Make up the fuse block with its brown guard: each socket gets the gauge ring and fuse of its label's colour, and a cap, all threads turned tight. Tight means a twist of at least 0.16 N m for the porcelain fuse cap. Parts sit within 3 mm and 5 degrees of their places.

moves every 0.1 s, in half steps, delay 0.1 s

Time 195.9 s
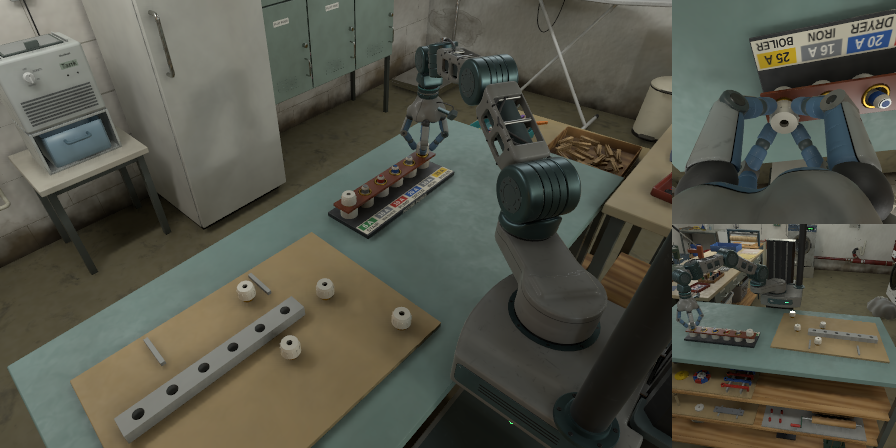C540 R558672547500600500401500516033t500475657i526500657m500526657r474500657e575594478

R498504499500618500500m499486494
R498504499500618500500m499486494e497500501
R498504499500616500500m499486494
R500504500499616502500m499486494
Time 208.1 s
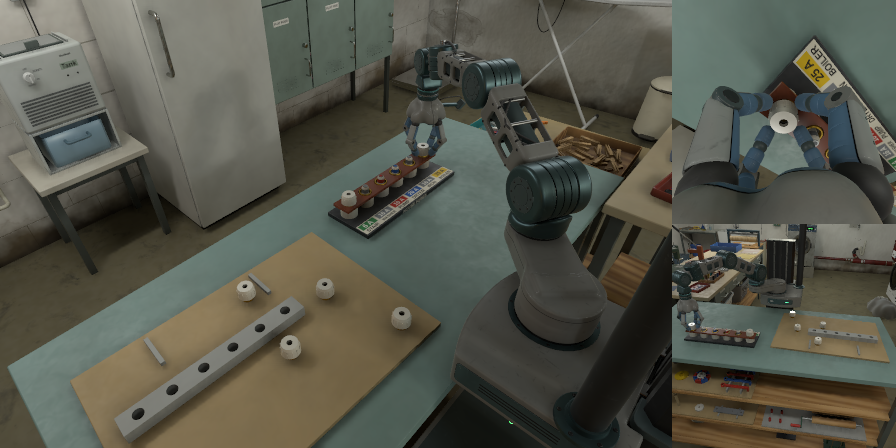C540 R558673547500600500435500424047t500467657i533500657m500533657r467500657e577597479

R498500499500392500500
R500500500500432500500
R500500500500474500500
hold
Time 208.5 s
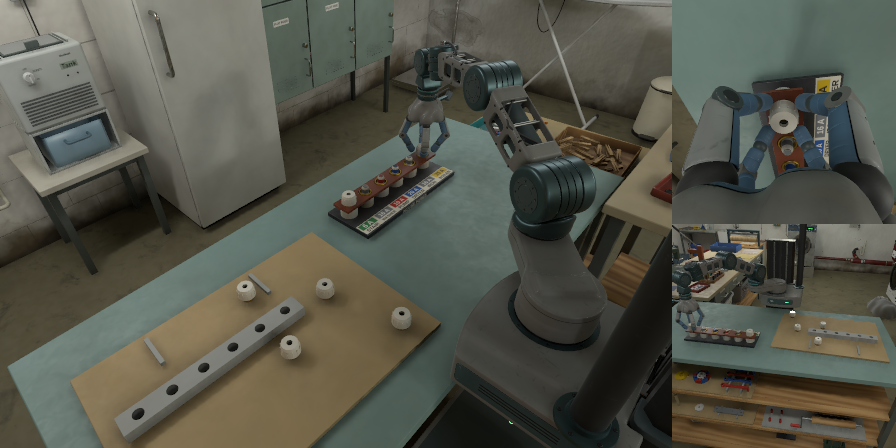C540 R558673547500600500490500401047t500467657i533500657m500533657r467500657e578598479

hold
hold
Rt500505500i495500500m500495500r505500500
hold
Rt500505500i495500500r505500500
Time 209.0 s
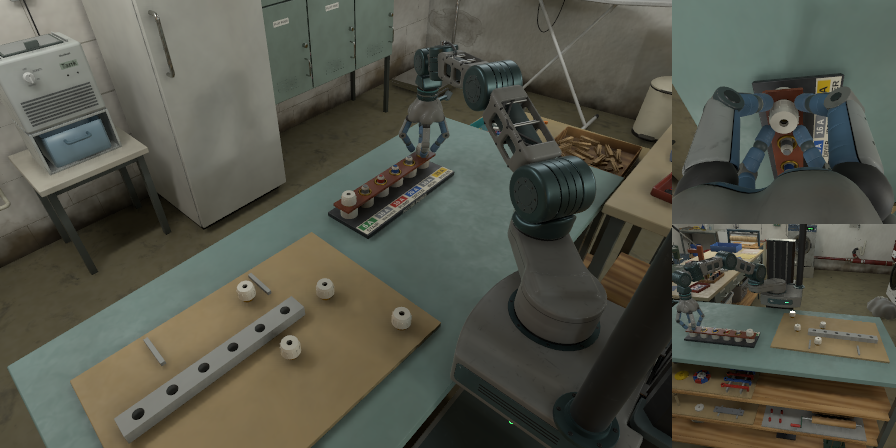C540 R558673547500600500492500400045t500468658i532500657m500532657r468500657e578598479

Rt500505500i495500500m500495500r505500500
Rt500501500i498500500m500495500r505500500
Rt500501500m500499500r501500500
Rt500507497i490500496m500491496r509500496
R500500500t500514494i481500491m500483491r518500491
Rt500517492i475500487m500476488r524500487
hold
R500498500500510500500i476500488m500478489
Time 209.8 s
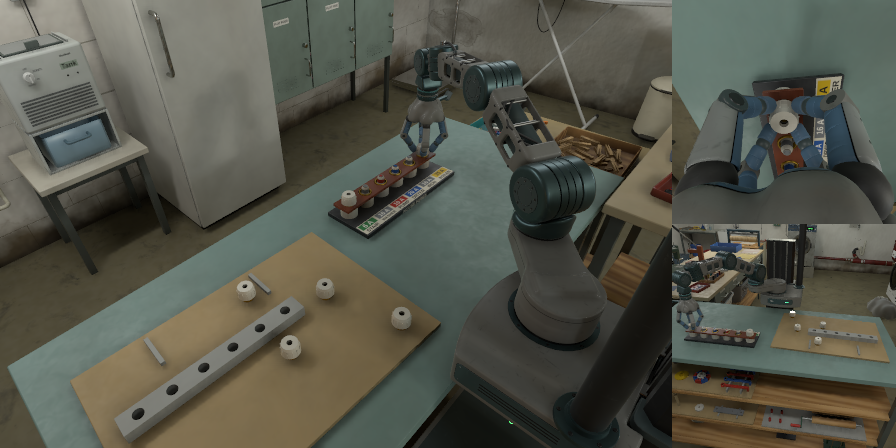C540 R558673547500600500492500400033t500474657i526500657m500526657r474500657e578598479

R500498500500530500500r523500489
R500498500500558500500
R500498500500588500500
R500498500500608500500
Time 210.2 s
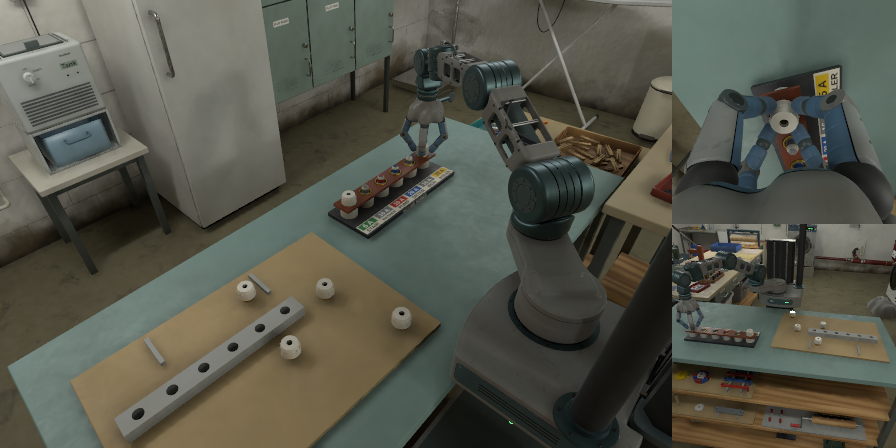C540 R558673547500600500471500404033t500474657i526500657m500526657r475500657e578598479

R501498498500616500500e496494499
R501498498501616498500
R501498498501616498500
R501498498500616500500
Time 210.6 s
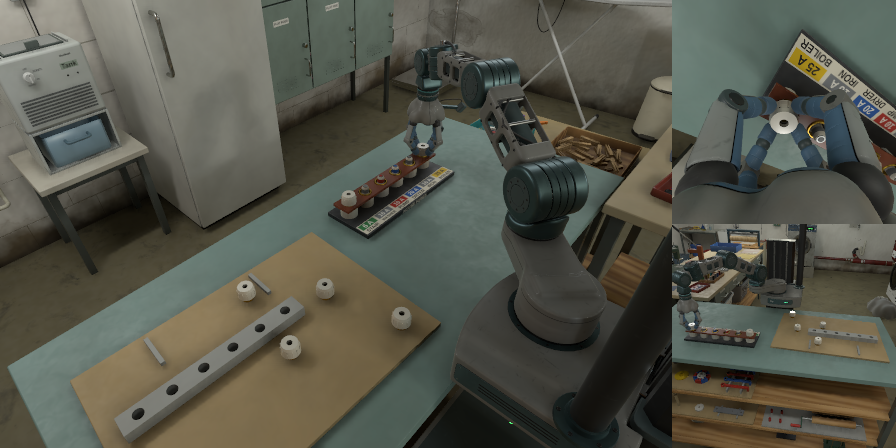C540 R558673547500600500416500446033t500474657i526500657m500526657r474500657e576596479

R501498498500616500500
R501498498500616500500
R501498498500616500500
R501498498500616500500
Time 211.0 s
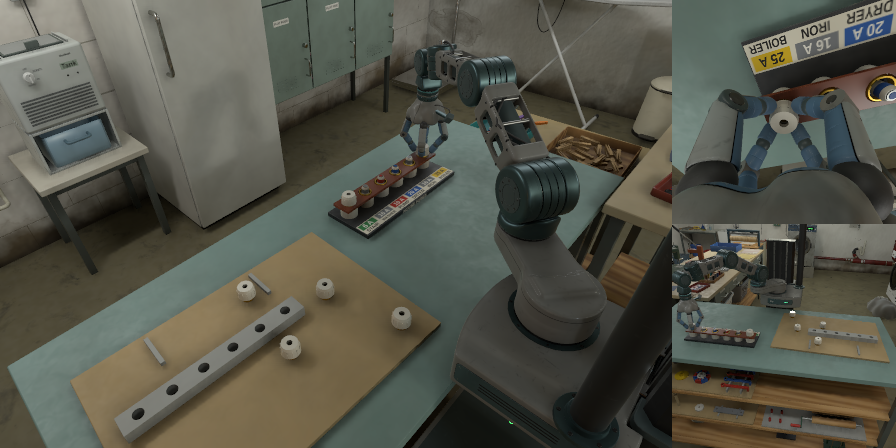C540 R558674547500600500407500536033t500474657i526500657m500526657r474500657e574595478

R499498497500616500500
R499498497500616500500
R499498497500616500500
R499498497500616500500e497500501
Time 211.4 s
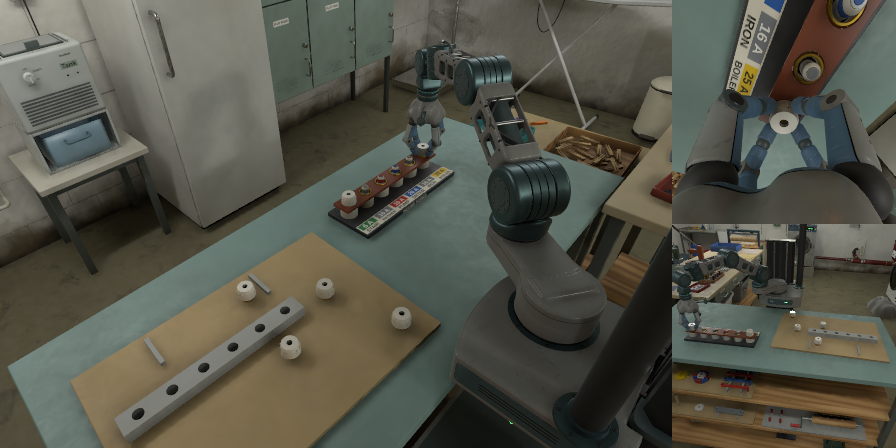C540 R558674547500600500464500593033t500474657i526500657m500526657r474500657e572594478

R499498497500616500500
R498498499500616500500
R498498499500616500500
R498498499500614500500
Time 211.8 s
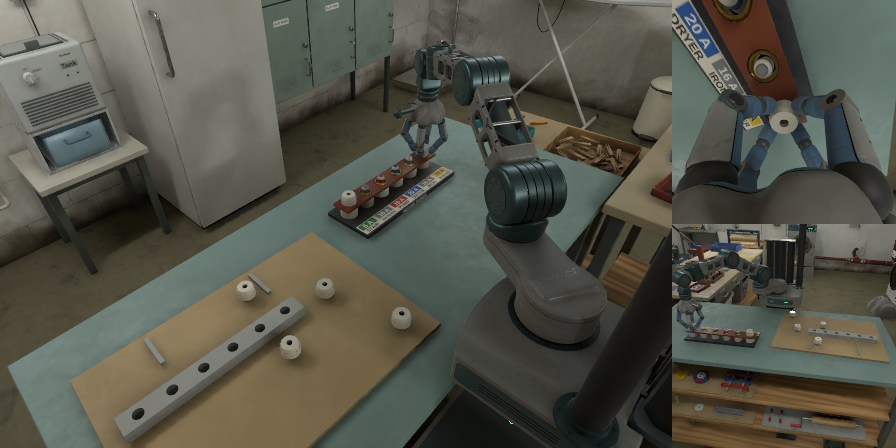C540 R558674547500600500536500593033t500474657i526500657m500526657r474500657e571595478

R498498499500614500500
R498498499500616500500
R498498499502616501500
R498498499502616501500
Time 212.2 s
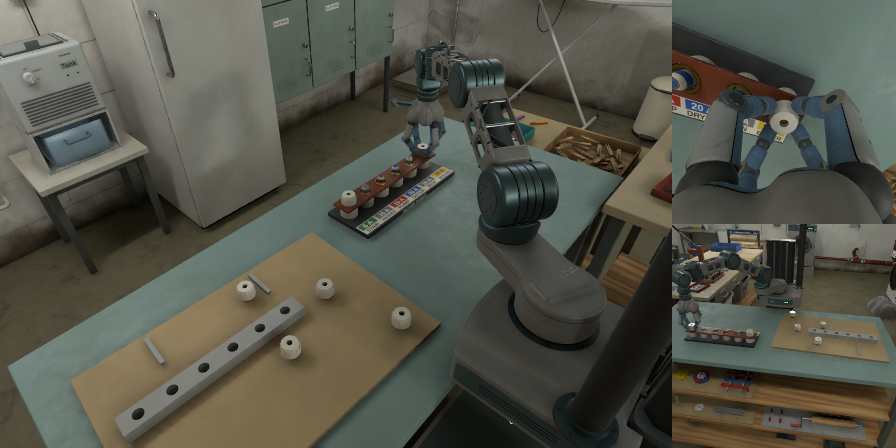C540 R558674547500600499596500526033t500474657i526500657m500526657r474500657e569596477

R500498500500616500500
R500498500500616500500
R500498500500618500500t500514494i477499488m501477488r522499488
R500500500500594500500
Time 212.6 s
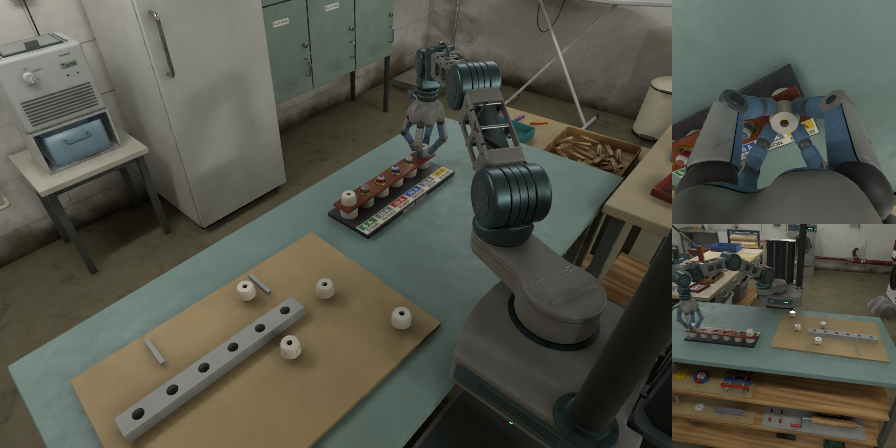C540 R558674547500600500585500447032t500475656i526500657m500526657r475500657e567597477

R503502499500552500500m501474487
R501500498
Ri476500488m501476488
hold
